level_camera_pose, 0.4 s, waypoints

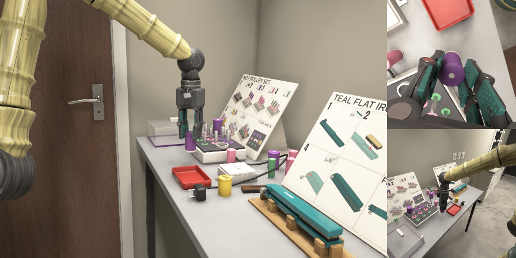R -8 277 1102, 0 100 0, -91 0 41, 34. Camera 1240, 0 23 97, 100 -1 0
R498569525500600500409500541034

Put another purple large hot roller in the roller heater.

R516552550500600500400500500000
